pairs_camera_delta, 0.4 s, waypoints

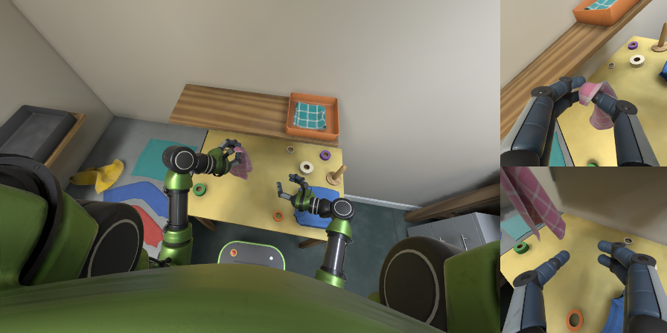R 147 63 779, -42 -52 75, 89 -41 21, 41, tips 0 -30 146, 12 29 147, -12 29 147. L -48 -68 698, 48 -47 74, 56 81 15, 0, tips 0 4 141, 12 -6 145, -12 -4 144. Base. Camera 957, 0 -46 -89

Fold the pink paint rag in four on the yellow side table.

R: position x=-2 y=-1 z=-4 rotation rx=+1.0 ry=-0.7 rz=+0.3 grip=-1 thumb thumb_x=+0 thumb_y=+0 thumb_z=+0 index index_x=+0 index_y=+0 index_z=+0 middle middle_x=+0 middle_y=+0 middle_z=+0 | L: position x=+38 y=+11 z=+11 rotation rx=-3.6 ry=+2.8 rz=-1.1 grip=+1 thumb thumb_x=+0 thumb_y=-13 thumb_z=-7 index index_x=+0 index_y=+13 index_z=-7 middle middle_x=+0 middle_y=+11 middle_z=-5 | base forward=+0 left=+0 turn_left=+0.0
